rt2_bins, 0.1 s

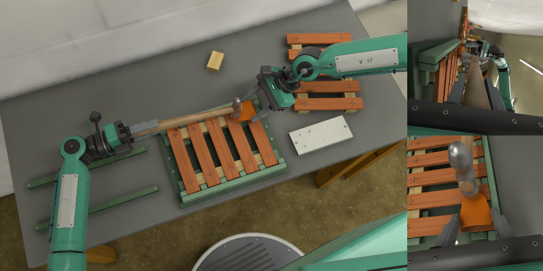R 532 -188 67, 7 64 -77, 100 -9 1, 55. L 586 78 108, -13 -99 0, 2 0 100, 32. Base. Camera 198 132 1060, 30 -16 -94, -45 -89 0

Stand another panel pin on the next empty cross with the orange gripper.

0 128 128 128 128 128 128 152 127 121 166 101 132 128 254 128 128 128
